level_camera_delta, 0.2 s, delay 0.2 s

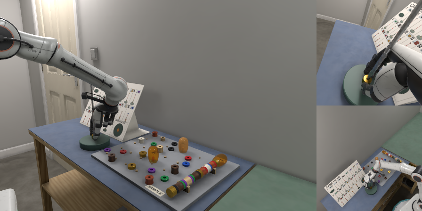R -294 378 973, -25 97 -3, -34 -6 94, 25, tips 22 44 175, 33 90 177, 9 90 176, -14 57 90, -30 56 81. Base. Camera 429, 0 24 97, 100 0 0

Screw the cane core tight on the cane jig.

R501500502499422502514t499492502i501505502m500505502r500500503l500500503 B500500500
